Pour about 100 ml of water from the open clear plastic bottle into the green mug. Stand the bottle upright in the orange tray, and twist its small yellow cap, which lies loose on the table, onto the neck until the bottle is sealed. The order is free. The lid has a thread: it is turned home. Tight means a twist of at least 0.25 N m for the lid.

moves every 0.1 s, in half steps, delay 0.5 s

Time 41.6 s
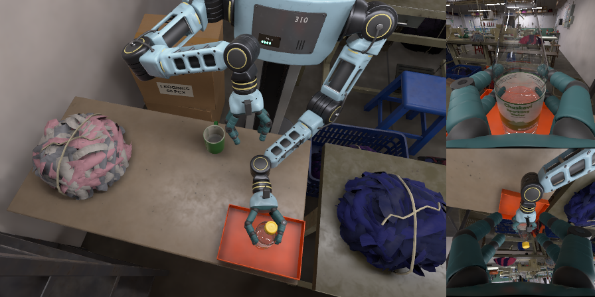C564 R515655336511590457599493511052t519466631i519535631m481534631r481467631e443633385 L528699273501500400400500499047t519531630i519468631m481468631r481532631e584684378

hold
hold
Lt500480495i500530491m500530491r500470491
Lt500493499i500511498m500511498r500489498
Lt500501500i500499500m500499500r500501500
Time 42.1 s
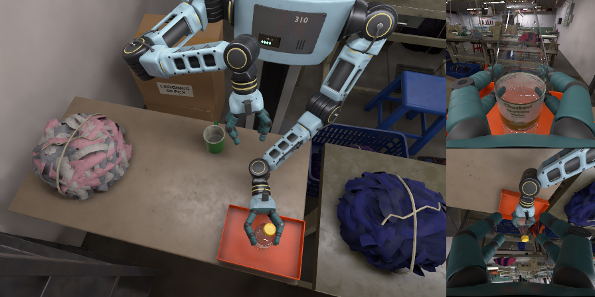C564 R515655336511590457599493511052t519466631i519535631m481534631r481467631e443633385 L528704273500500400400500500047t519531630i519468631m481468631r481532631e583683377

Lt500503500i500497500m500497500r500503500
Lt500505500i500495500m500495500r500505500
Lt500516500i500484500m500484500r500516500
Lt500517500r500516500
Lt500511500i500489500m500489500r500511500
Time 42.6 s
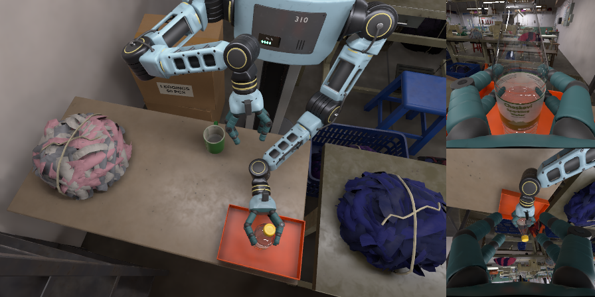C564 R515655336511590457599493511052t519466631i519535631m481534631r481467631e443633385 L528704273500501400400500500049t519532630i519467631m481467631r481533631e583683377

L502500502t500503500i500496500m500496500
hold
L501498504
L500496512
L501494524
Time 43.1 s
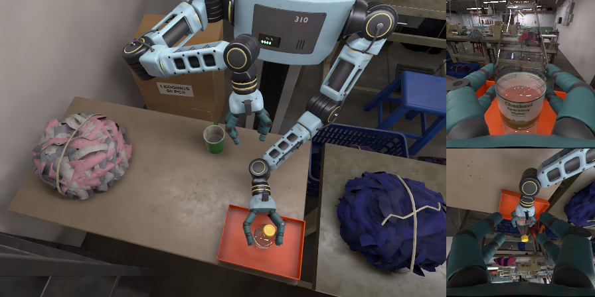C564 R515655336511590457599493511052t519466631i519535631m481534631r481467631e443633385 L528704273500501400400500500079t519548631i519453631m481453631r481547631e583683377

L502492540
L503490553
L501486563500500500500e523526540
L500478569502500500500e524526546
L500464578508500498500e522526557
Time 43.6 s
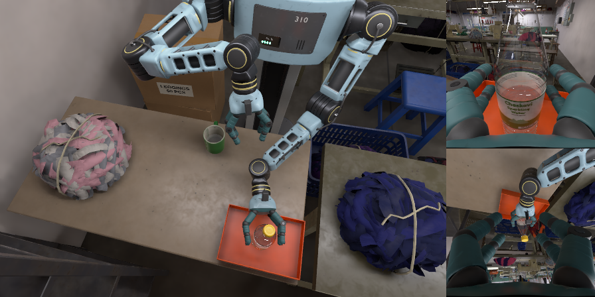C564 R515655336511590457599493511052t519466631i519535631m481534631r481467631e443633385 L528704274500501400400500500082t519549631i519451631m481451631r481549631e583684378

L500450582514500499500e516526568
L501436586520500500500e505522575
L503428585525498501500e498516572
L503432577522498500500e498508549
L503442563520498500500e501504526
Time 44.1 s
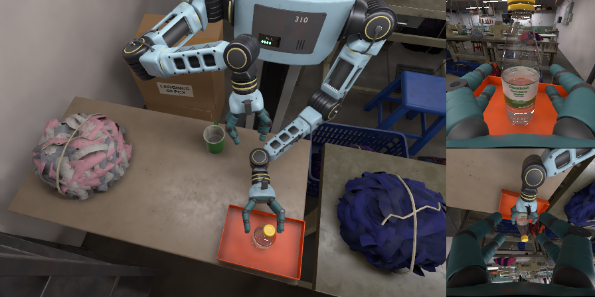C564 R515655336511590457599493511052t519466631i519535631m481534631r481467631e443633385 L527702284500502400400500500082t519549631i519451631m481451631r481549631e588689388

L501462543e502502508
L500478522
L500490510502500500500
hold
hold
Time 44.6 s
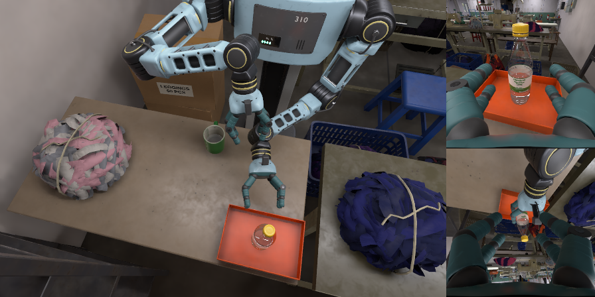C564 R515655336511590457599493511052t519466631i519535631m481534631r481467631e443633385 L528690300500516401400500500082t519549631i519451631m481451631r481549631e589692400

hold
hold
hold
hold
hold
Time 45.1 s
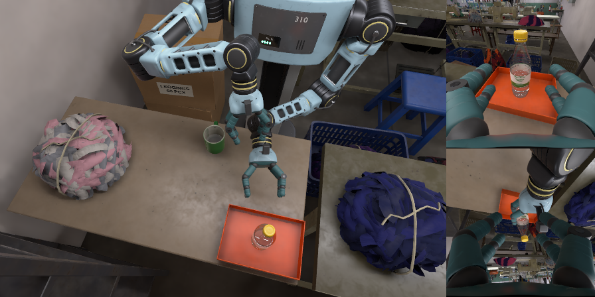C564 R515655336511590457599493511052t519466631i519535631m481534631r481467631e444633385 L527687304500521402400500500082t519549631i519451631m481451631r481549631e589693400

hold
hold
hold
hold
hold
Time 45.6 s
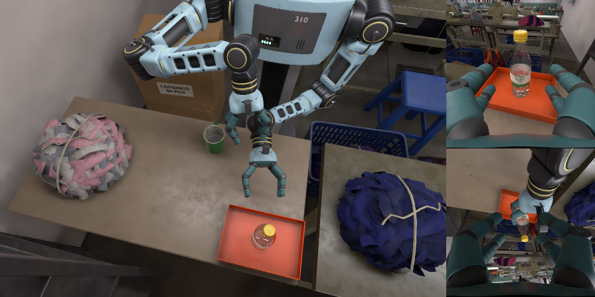C564 R515655336511590457599493511052t519466631i519535631m481534631r481467631e444633385 L527687304500520402400500500082t519549631i519451631m481451631r481549631e589693400

hold
hold
hold
hold
hold
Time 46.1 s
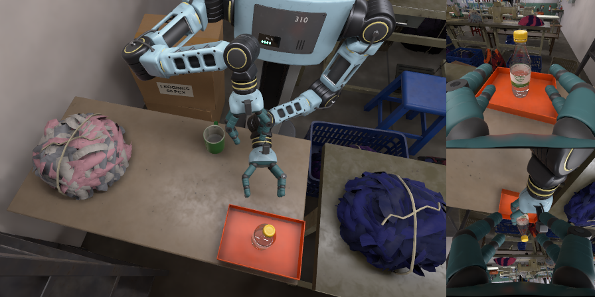C564 R515655336511590457599493511052t519466631i519535631m481534631r481467631e443633385 L527687304500520402400500500082t519549631i519451631m481451631r481549631e589693400

hold
hold
hold
hold
hold
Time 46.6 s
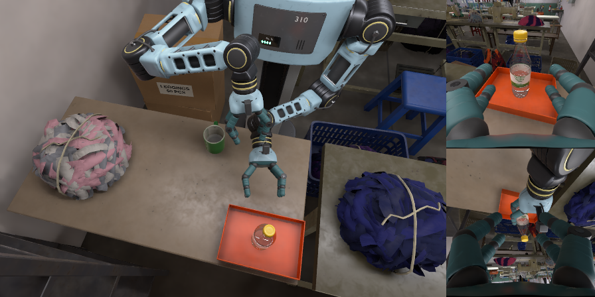C564 R515655336511590457599493511052t519466631i519535631m481534631r481467631e443633385 L527687304500520402400500500082t519549631i519451631m481451631r481549631e589693400

done
